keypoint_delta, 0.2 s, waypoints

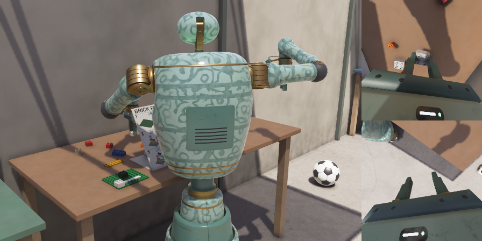R 533 381 1922, 0 100 -1, 7 1 100, 50. L -268 628 1955, -1 100 -1, -59 0 81, 31. Base. Camera 692, 0 28 96, 100 1 0

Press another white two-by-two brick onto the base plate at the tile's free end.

R500500500 L500500500505500493495500507 B494491532
